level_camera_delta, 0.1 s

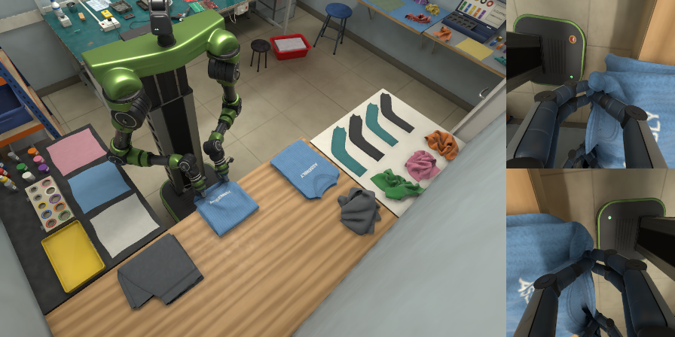R -197 1363 693, 0 100 0, -66 0 75, 0, tips 0 -6 142, 12 8 145, -12 7 144. L -84 1363 794, 0 100 -1, 66 -1 -75, 0, tips 0 6 142, 12 -9 145, -12 -7 144. Base. Camera 2160, 6 84 54, 100 -7 0

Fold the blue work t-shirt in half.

R497500503500500500505t500492502i500505500m500506501 L497499504500500500504t500507502i500496501m500494502 B500500500
